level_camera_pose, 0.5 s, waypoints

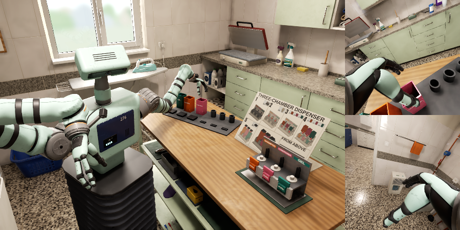R -213 421 534, 46 88 -12, -6 -11 -99, 81, tips 13 -10 103, 18 89 104, 3 90 105. L 190 585 1590, 26 94 -24, -66 -1 -75, 72, tips 12 3 104, 18 -81 105, 4 -82 105. Base. Camera 760, -1 43 90, 100 3 0
R447605383546588488494489401081t500500500i500500500m500500500 L548646648526594476434499425072t500500500i500500500m500500500 B500500500

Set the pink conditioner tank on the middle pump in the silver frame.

L545652653526594478435500424072
